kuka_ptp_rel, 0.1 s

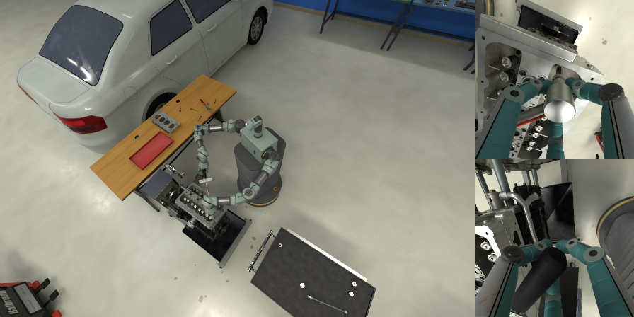R joints 87 42 -83 114 110 -107 -53, 511 -175 926, 25 4 -97, -90 36 -22, 4, tips 0 -12 147, 9 5 147, -7 0 145. L joints 96 22 -87 56 123 -113 -41, 665 200 977, 12 4 -99, 37 93 8, 14, tips 0 24 146, 11 -4 146, -9 -3 145. Torso joints 322. Base. Camera 645 712 2515, -24 -44 -87, -79 61 -9

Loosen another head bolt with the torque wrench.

R: PTP_REL {A1 -0.38, A2 -0.92, A3 1.34, A4 -4.73, A5 0.07, A6 0.03, A7 -6.79}
R: GRIP(6.4)
R: SET_middle({middle_x -1.1, middle_y 2.0, middle_z 1.3})
L: PTP_REL {A1 0.16, A2 0.19, A3 -0.36, A4 0.29, A5 0.15, A6 0.25, A7 2.56}
L: GRIP(26.7)
